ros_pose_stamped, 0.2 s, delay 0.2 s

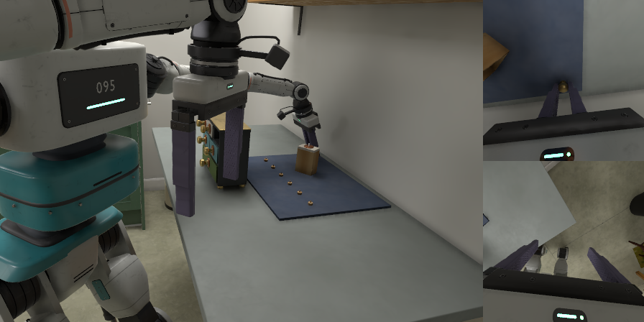R 429 -96 261, 0 0 -100, 0 -100 0, 128. L 391 820 28, 28 25 -93, -67 74 0, 24. Base. Camera 664 -539 497, -36 86 -36, 91 41 6
right_pose: {position: {x: 0.4294, y: -0.0962, z: 0.2612}, orientation: {x: -1.000, y: 0.000, z: -0.001, w: 0.001}}
right_gripper: {position: 0.1280}
left_pose: {position: {x: 0.3913, y: 0.8204, z: 0.0280}, orientation: {x: -0.354, y: 0.915, z: 0.068, w: 0.180}}
left_gripper: {position: 0.0237}
base: {forward: 0.0000, left: 0.0000, turn_left: 0.000}

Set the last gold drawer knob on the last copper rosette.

left_pose: {position: {x: 0.3898, y: 0.8188, z: 0.0320}, orientation: {x: -0.355, y: 0.915, z: 0.068, w: 0.180}}
left_gripper: {position: 0.0119}
base: {forward: -0.0001, left: 0.0000, turn_left: 0.000}
